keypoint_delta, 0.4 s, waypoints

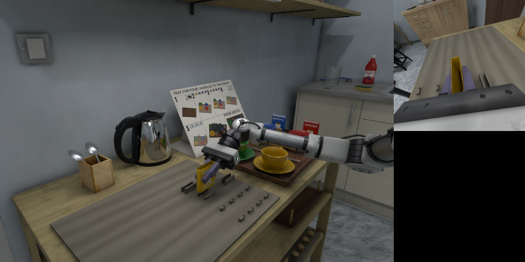R 12 381 660, -61 42 -67, -74 -1 67, 16. Base. Camera 461, 0 34 94, 100 1 0

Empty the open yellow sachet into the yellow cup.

R500502500496501503503501497 B500500500
